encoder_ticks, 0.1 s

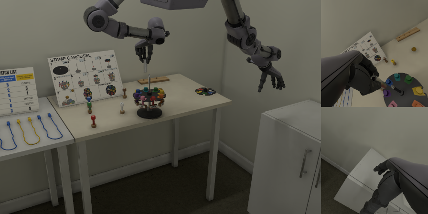R joints 33 -16 36 152 35 -158, 604 17 991, 0 0 -100, 100 0 0, 96, tips 15 -12 123, 26 105 124, 5 106 125, -16 106 122, -40 102 103. L joints -55 8 132 -31 -89 110, 84 402 1112, 0 0 -100, 18 -98 0, 12, tips 15 -32 124, 21 -59 125, 5 -60 125, -12 -42 57, -28 -39 52. Torso joints 769. Base. Camera -695 -1137 1608, 45 80 -41, 87 -49 1
2425,1868,2457,3776,2449,256,96,15,-12,123,26,105,124,5,106,125,-16,106,122,-40,102,103,1428,2141,3550,1699,1037,3302,12,15,-32,124,21,-59,125,5,-60,125,-12,-42,57,-28,-39,52,769,0,0,2048

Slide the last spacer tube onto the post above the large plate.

2425,1868,2457,3776,2449,256,96,15,-12,123,26,105,124,5,106,125,-16,106,122,-40,102,103,1460,2101,3527,1659,1059,3288,0,16,-38,123,22,-57,124,5,-56,124,-12,-42,57,-27,-40,52,769,0,0,2048
